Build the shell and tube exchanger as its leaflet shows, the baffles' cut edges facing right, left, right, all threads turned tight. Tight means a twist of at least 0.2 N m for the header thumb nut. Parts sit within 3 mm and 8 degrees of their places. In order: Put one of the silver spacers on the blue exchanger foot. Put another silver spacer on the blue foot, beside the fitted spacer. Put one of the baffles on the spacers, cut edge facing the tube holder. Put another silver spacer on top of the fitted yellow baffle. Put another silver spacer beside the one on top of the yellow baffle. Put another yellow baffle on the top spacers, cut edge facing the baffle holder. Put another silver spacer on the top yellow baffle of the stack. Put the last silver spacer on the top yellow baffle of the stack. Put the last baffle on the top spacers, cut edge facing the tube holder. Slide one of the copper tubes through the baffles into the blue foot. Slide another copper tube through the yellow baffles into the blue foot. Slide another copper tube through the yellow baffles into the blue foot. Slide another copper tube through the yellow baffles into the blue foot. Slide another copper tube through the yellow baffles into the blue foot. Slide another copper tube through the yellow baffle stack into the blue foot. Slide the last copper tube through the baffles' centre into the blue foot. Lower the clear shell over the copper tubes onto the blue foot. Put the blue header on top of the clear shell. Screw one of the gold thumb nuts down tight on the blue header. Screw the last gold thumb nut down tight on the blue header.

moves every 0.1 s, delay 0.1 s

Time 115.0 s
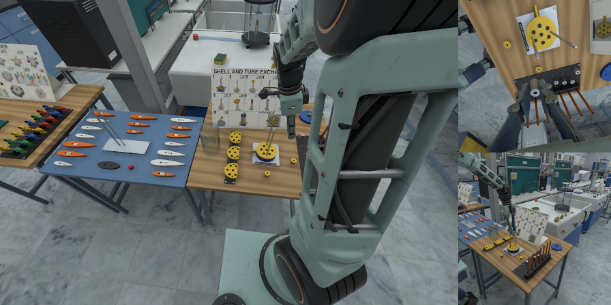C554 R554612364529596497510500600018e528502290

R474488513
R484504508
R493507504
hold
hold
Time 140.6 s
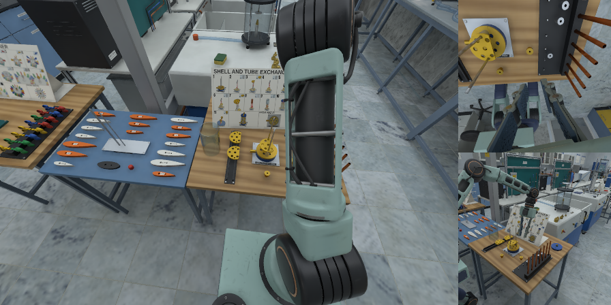C554 R582620365506592462599501516029e534524323

R530549488502495500500
R520549493502495500500
R512546496502497499500
R505536498502497499500e502514511
R502524499502498500500e499509507
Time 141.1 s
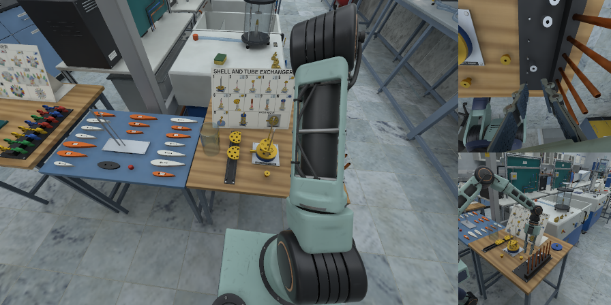C554 R595646360508593465597500523029e540532330

R500512500
hold
hold
hold
hold
R500506500
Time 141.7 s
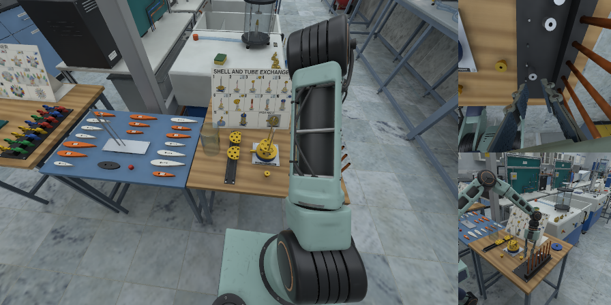C554 R595650360509594467597500525029e540533331

R500513501
R499520501
R499524500
R500521500
R501516500
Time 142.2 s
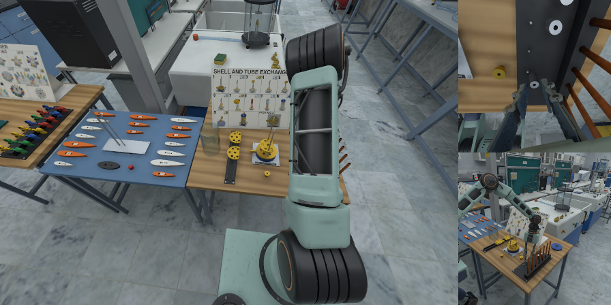C554 R595660360509594466597500525029e541539335

R500508500
hold
hold
R500500500500500500480
hold
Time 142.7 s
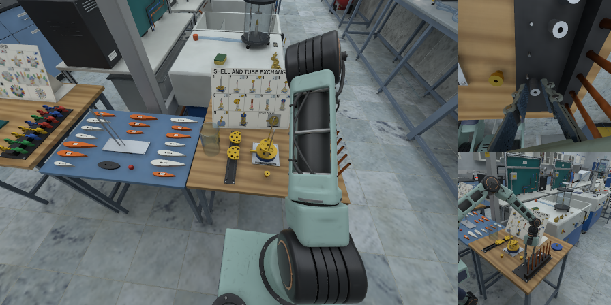C554 R595663360509594466597500525027e542540336

hold
hold
hold
hold
hold
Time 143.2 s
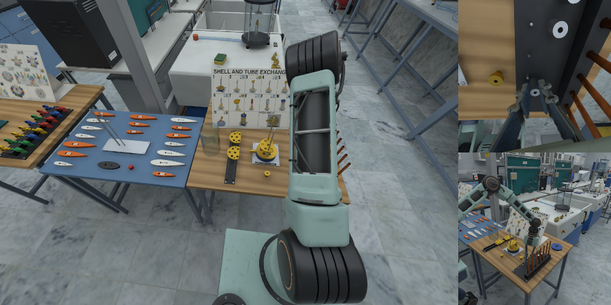C554 R595663360509594466597500525018e542540336

hold
R500491500
R500480501500498500500
R497466501500491500500
R491456501500483500500
R480452503500478500500e475466473
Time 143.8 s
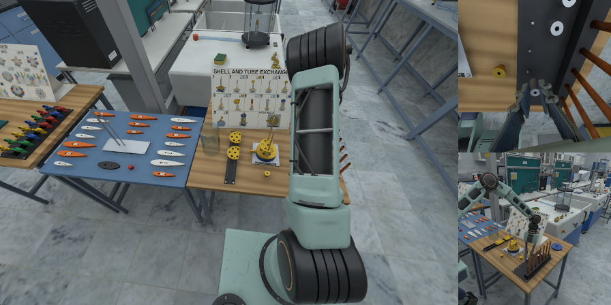C554 R594652360512594468594500534018e538530329

R469453505499475500500
R460457507499474499500
R456461508499474499500
R454462508499474500500
R454462508499475501500
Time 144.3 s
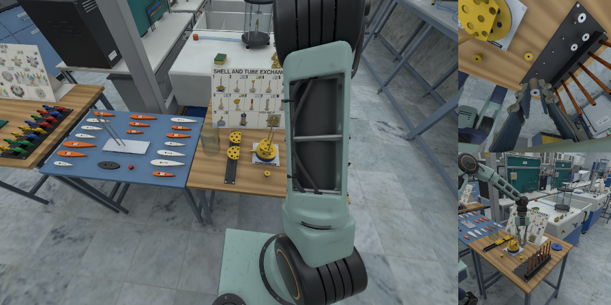C554 R574627364526594478567499574018e525513310

R453462509499475500500
R455464508499476500500
R458467508499477500500
R464473506499479501500
R475489505500483500500
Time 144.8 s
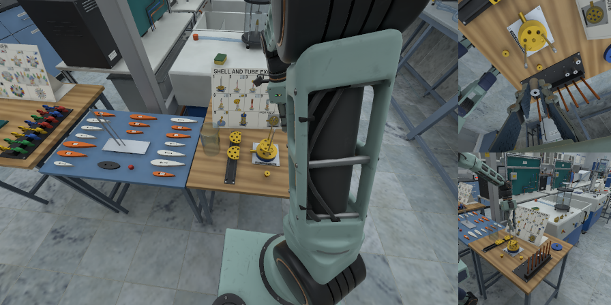C554 R550608368534594491527500596018e522504294

R487505503500487500500
R494508502500492501500
R498503500500497501500
hold
hold
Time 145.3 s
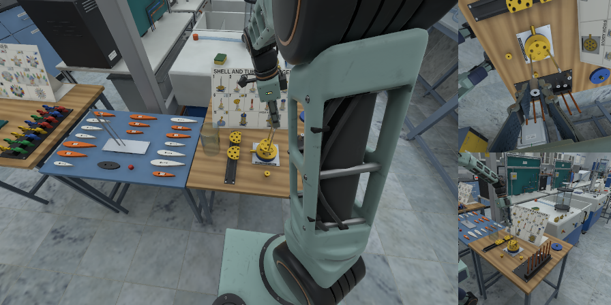C554 R544608369534594497510500600018e522504292

hold
R501502501
R501504501
R500505500
R500505500
R500505500
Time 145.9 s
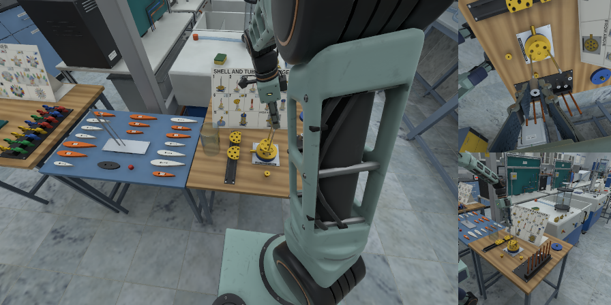C554 R544610369534594496510500599018e522504293

R500505500
R500505500
R500504500
R500503500
R500501500
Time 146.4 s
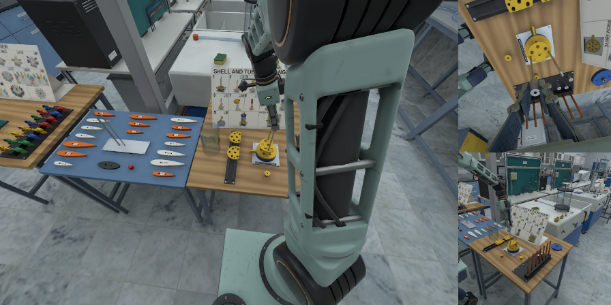C554 R544612369534594496510500599018e521505294

hold
hold
R500508500e494503503
R500518500
R500529500
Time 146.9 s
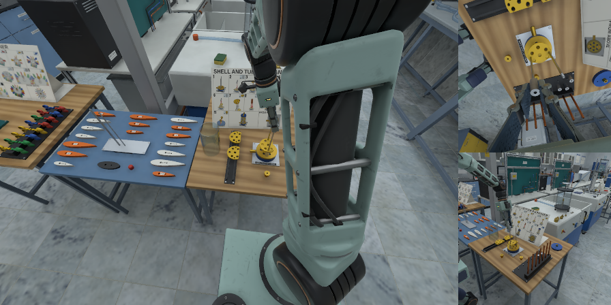C554 R544616369534594496510500599018e519506296

R500537500
R500542500
R500543500
R500537500
R500531500
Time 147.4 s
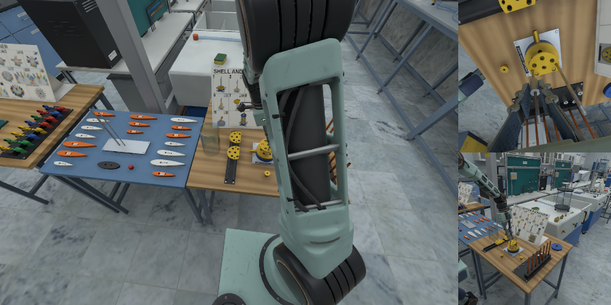C554 R545638369534594496510501599018e515513306

R500522500
R500515500500500500511
R500507500
hold
hold
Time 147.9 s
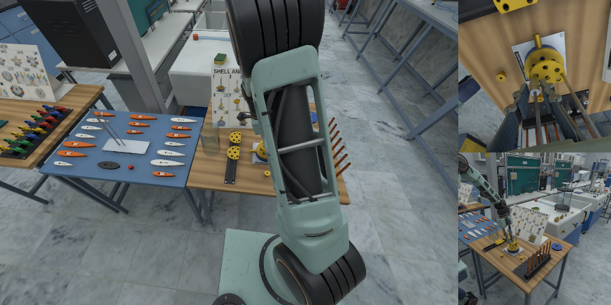C554 R545645369534594496510501599029e513517310

hold
hold
R500491500
R500481500
R500468500500497500500
R500457500500494500500e507480474
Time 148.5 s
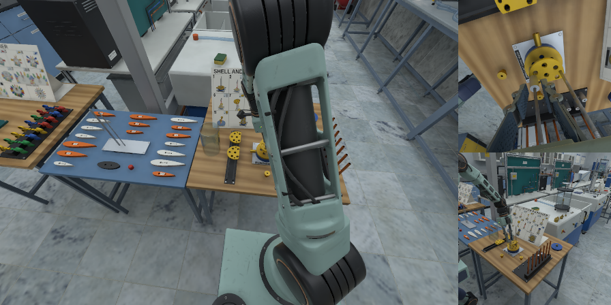C554 R544639369534594496509500600029e516513305

R500448500500492500500
R500443500500491500500
R504443502500490499500
R510449503499489499500
R522468506499487499500
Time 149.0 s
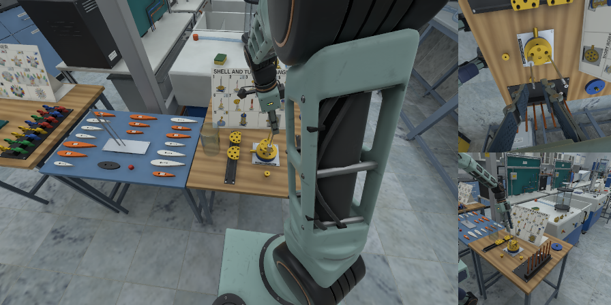C554 R545610369534594503492500600029e524502289

R535491509500486500500
R541516510500487500500
R542532511500489500500
R541539511500490499500
R542541511500491499500
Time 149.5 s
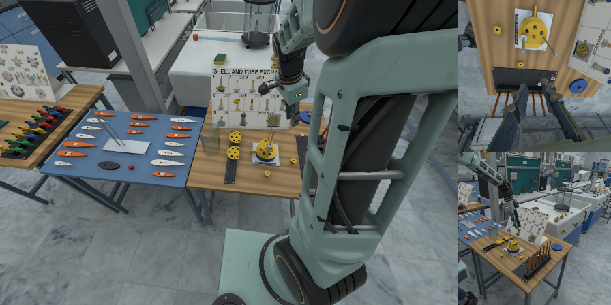C554 R565614374532594510469501595029e530503295

R541542510500491500500
R541542510501491500500
R541542510501490500500
R540541510501491500500
R538538510501492500500e525521526
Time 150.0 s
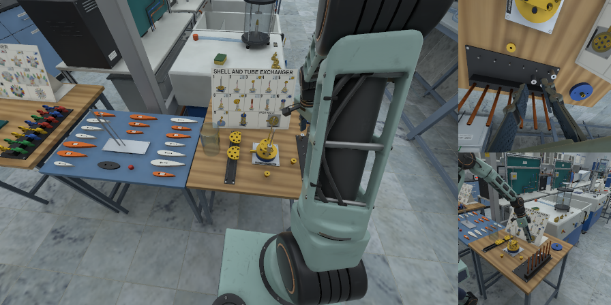C554 R588636380530594515453501588029e541513312

R533533509501492500500
R525526506501494500500
R517518504501496500500
R507508502
hold
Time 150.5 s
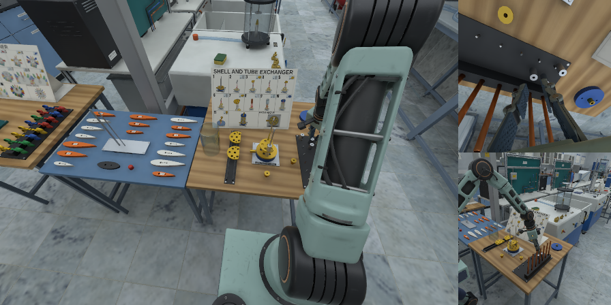C554 R601650384528594518443501582029e551520319

hold
hold
R500507500
R500514500
R501520500
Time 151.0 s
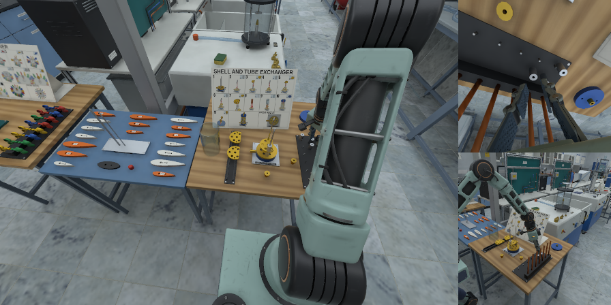C554 R601652384528594519443501582029e551522321

R500524500
R500522500
R500516500
R500508500
hold
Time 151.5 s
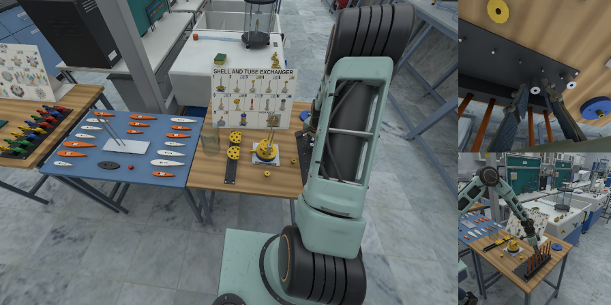C554 R602663384528594519443501582029e552528326

hold
R500500500500500500480
R500500500
hold
hold
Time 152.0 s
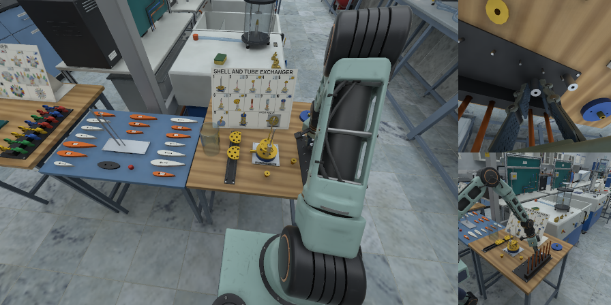C554 R602663384528594519443501582019e552528326

hold
hold
hold
hold
R500490500
R499479500500501500500
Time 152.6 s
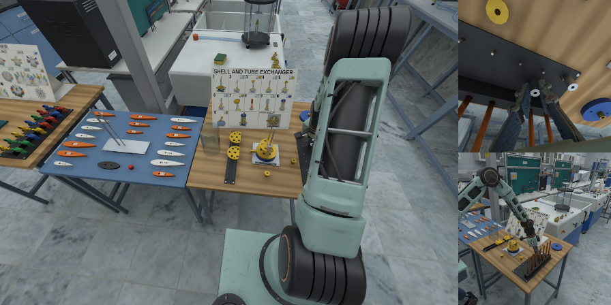C554 R602663384528594519443501582018e552527325

R492467500500505500500
R483459500500510500500
R470456501500513500500
R459459501499514500500e457484484
R453460501499515499500
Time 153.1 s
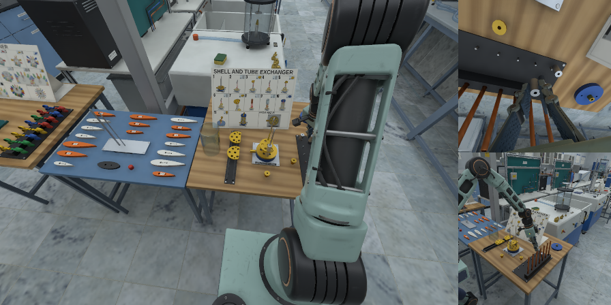C554 R592643384531594515457499590018e538516315

R452460501499515499500
R453459501499515500500
R453459501499515500500
R453461501499515500500
R453461502500515500500
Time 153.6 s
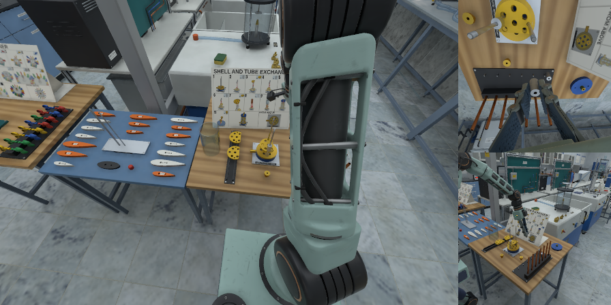C554 R566620384534594506484500599018e523510305

R457464501499514500500
R462470501499513500500
R473488501499511500500
R485504500500509500500
R494508501
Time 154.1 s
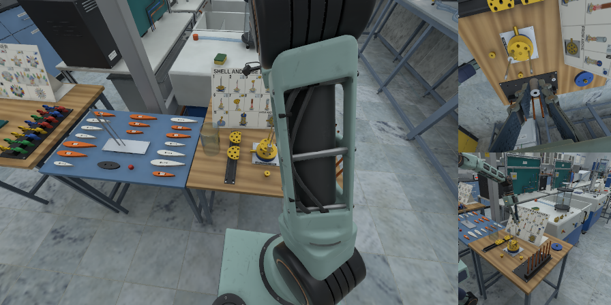C554 R547606384535594498506500600018e518510303

hold
hold
hold
R500501500
R500503500
R500505500
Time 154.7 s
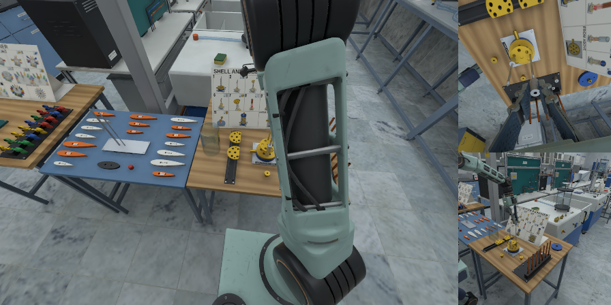C554 R546608384535594497510500600018e517512304

R500505500
R500505500e496502502
R500504500
R500504500
R500505500
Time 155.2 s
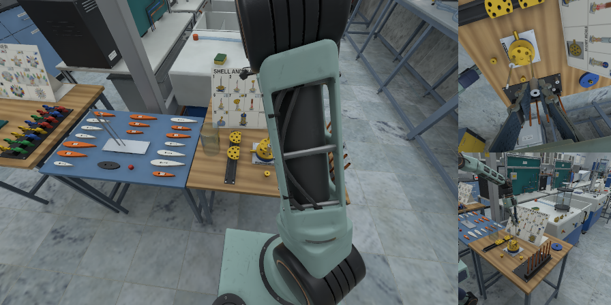C554 R546611384535594497510500600018e516512305

R500504500
hold
hold
R500508500
R500518500
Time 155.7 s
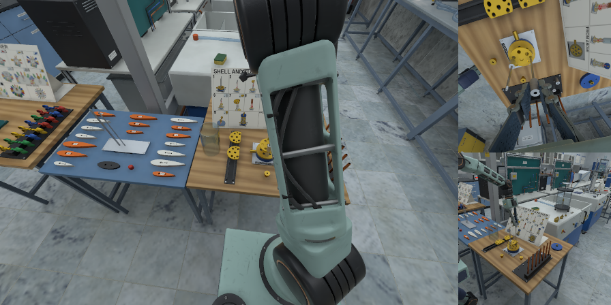C554 R546613384535594497510500600018e515513306

R500529500
R500537500
R500542500
R500543500
R500538500e492516515
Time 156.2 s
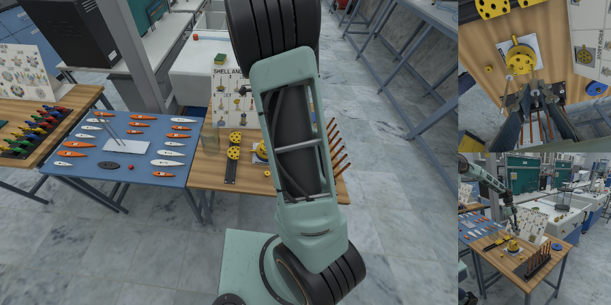C554 R546631384535594496510500600018e512520314

R500531500e493514512
R500522500e496510509
R500514500500500500511
R500507500
hold
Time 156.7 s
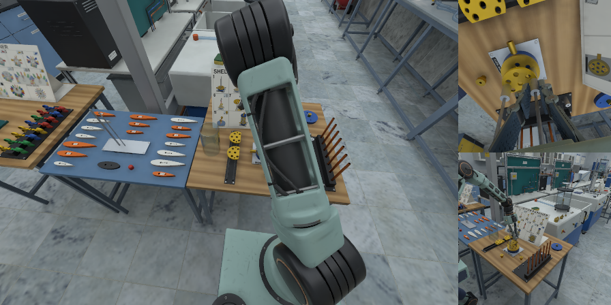C554 R546645384535594496510500600025e510525318

hold
hold
hold
R500490500
R500479500
R499464500
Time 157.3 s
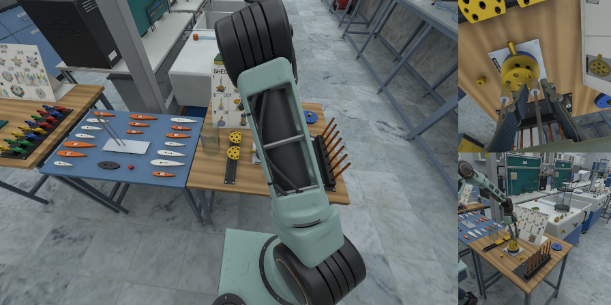C554 R546642384535594496510500600029e511523316

R498453500500498501500
R495444499500494501500
R492443497499490500500e507477471
R485453496499484500500
R479467496499477501540
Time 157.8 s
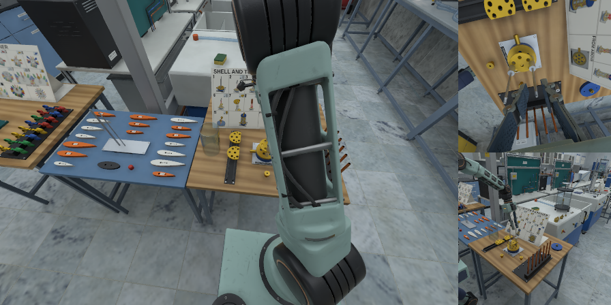C554 R543615384534594501498500600029e516510302

R476488494499472501540
R473507493499469502540
R471521494499468502537
R473529494499469501500
R473537493499469502500
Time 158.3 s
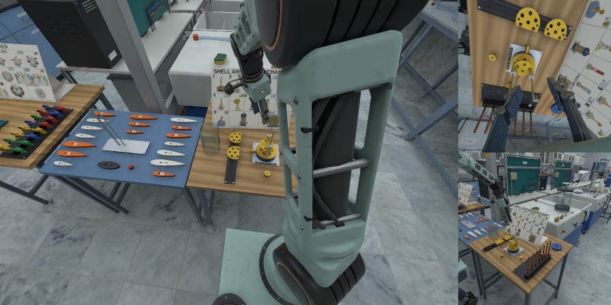C554 R529615380526595517445501583070e519505293

R473541493499469502500
R473545493499469502500
R472549493499469502500
R473548494498470501500
R475545494498473501500e496515524
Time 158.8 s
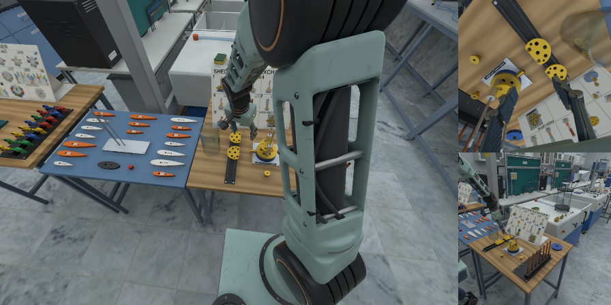C554 R514640376511596525407501538074e518509301

R481534495499479501500
R488523496500486501500
R494510498500493501500
hold
R500500500
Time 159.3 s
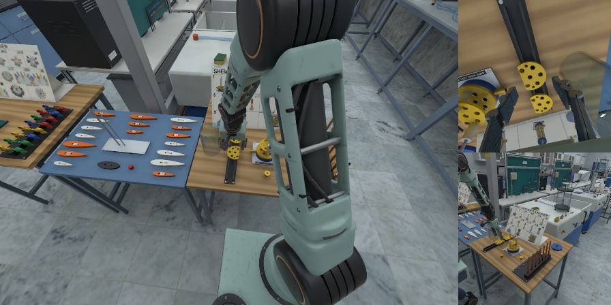C554 R506653374503597526400501510074e517513307

hold
R500501500
R501506500
R501513500
R500520500
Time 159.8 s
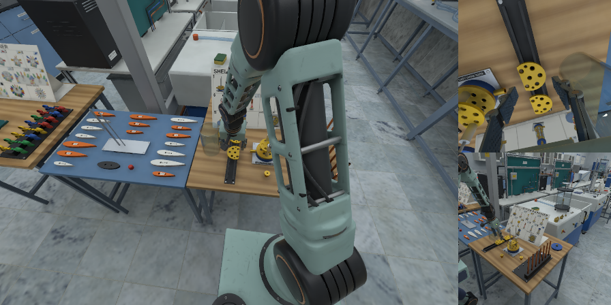C554 R507655374503597526400501510074e517515309

R500524500
R500522500
R500516501
R500508500
hold
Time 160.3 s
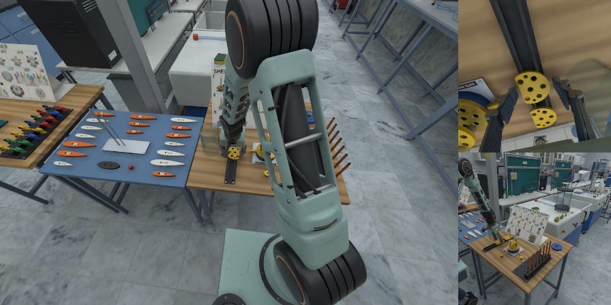C554 R507666374503597525401501510074e513521315

hold
R500499501500500500475
hold
R500500500
hold
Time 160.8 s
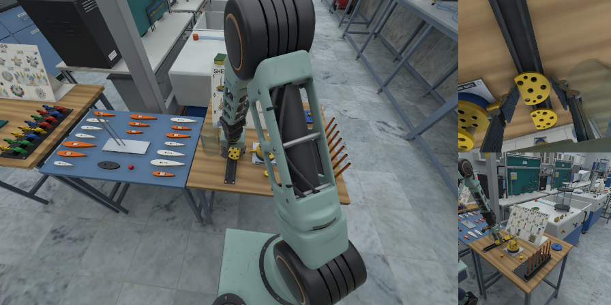C554 R507666374503597526401501510064e513521315

hold
hold
hold
hold
R500490500
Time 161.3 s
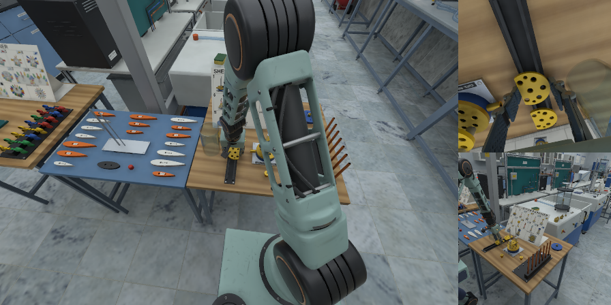C554 R507666374503597526401501510058e513521315

R500478500500501500500
R502464500500504500500
R505454500500508500500e510476471
R509448500499516500500e506476467
R512448501499523500500
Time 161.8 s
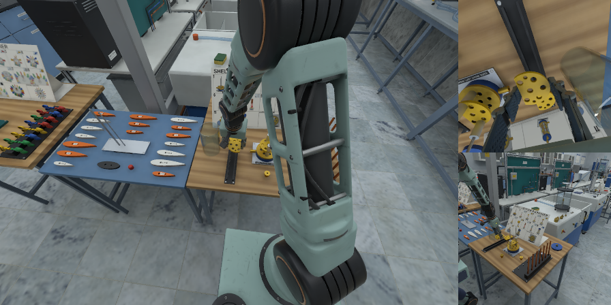C554 R509645374506597525403500524058e518510302

R515454502500528500500
R516463501500530499500
R517470502500531499500
R517475502500532500500
R518479501499532500500
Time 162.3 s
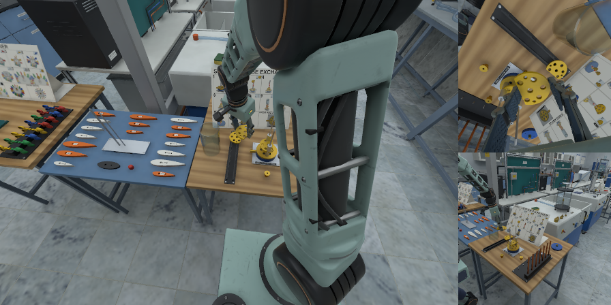C554 R518625375518597518431499572058e518505293

R518482501499532499500
R517485501500532499500
R517487501500532500500
R517488501500532500500e493506509
R517489501500532500500e492507510
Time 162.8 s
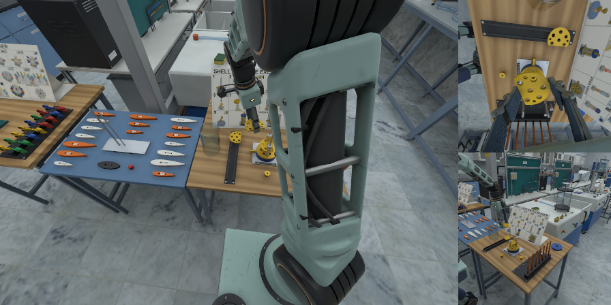C554 R527616376525597504486500599058e516507296

R516490501500532500500
R517491501500532500500
R518493501499532499500
R517494501499532500500
R517494501500532500500
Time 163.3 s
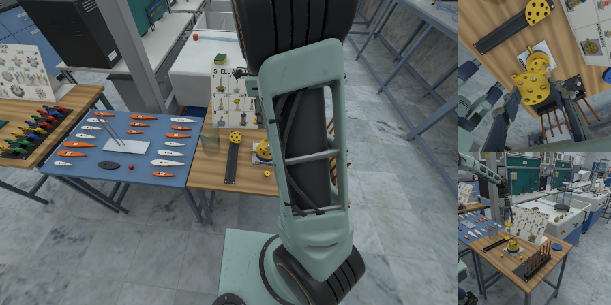C554 R536612376523597488546500589058e515511303

R517495501500532500500
R517496501500532500500
R516496501500532500500
R516497501500532500500e503510514
R515499501500531500500
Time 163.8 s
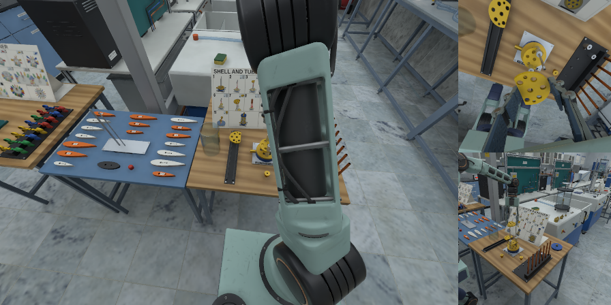C554 R546609377512597477589500545058e517516311

R510504501500531500500
R508507500500531500500
R504509500500527500500
R502509500500521500500
R500506500500512500500
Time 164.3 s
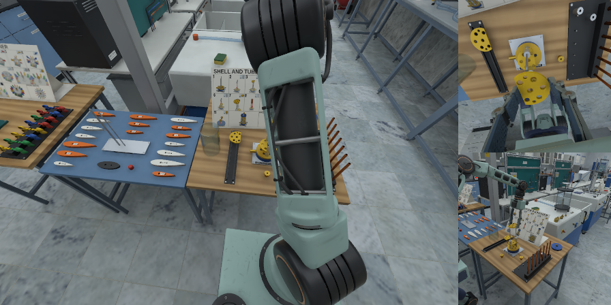C554 R549613377499597474600500494058e519520316

R500502500
hold
R500500500500500500500
hold
R500502500
R500504500
R501505500
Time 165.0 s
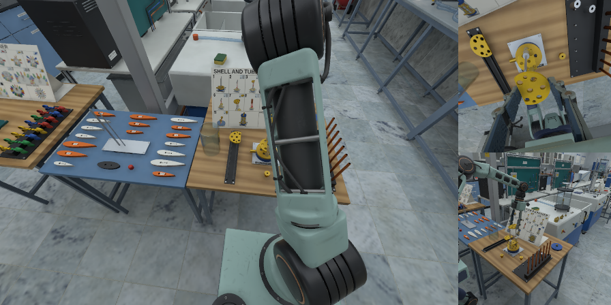C554 R549614377498597474599500490058e519520317

R501504500501501500500
R500504500
R500504500
R500505500
R500505500
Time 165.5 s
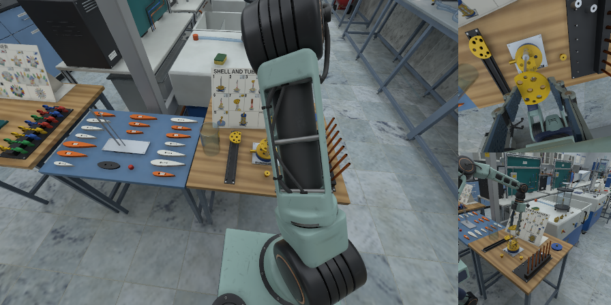C554 R549616377497597475599500489058e519521317

hold
R500501500
hold
hold
R500508500
R500519500e495508507
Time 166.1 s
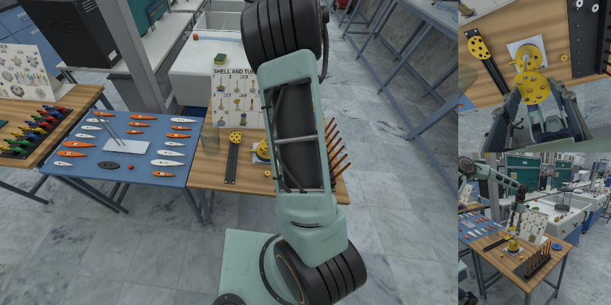C554 R549618377497597475599500489058e519521318

R500531500
R501538500
R501537500
R501533500
R501524500
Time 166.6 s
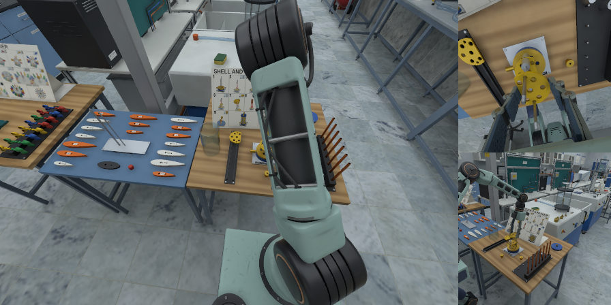C554 R549634377497597475599500489058e518527323

R500515500500500499516
R501507500
R500502500
hold
hold
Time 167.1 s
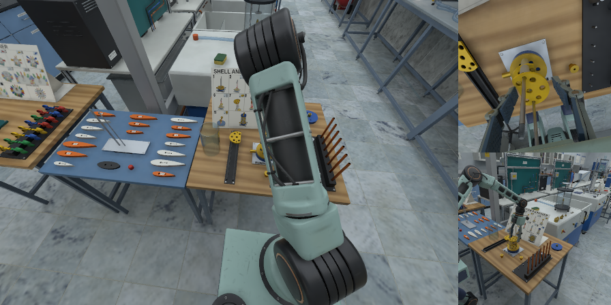C554 R549642377498597474599499489074e517531326

hold
R500500500
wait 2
R500491500500499500500
R500480500500496500500
R500466500500490500500e498487489
R500456500499483500500e498484485
